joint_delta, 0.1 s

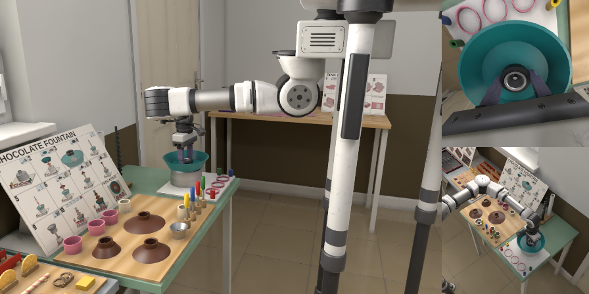R joints -13 86 101 96 95 80 104, 668 -300 98, 0 0 -100, 15 99 0, 54. Torso joints 673. Base. Camera 176 947 562, 26 -92 -29, -96 -27 0

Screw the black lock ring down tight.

R499496496501504504545498
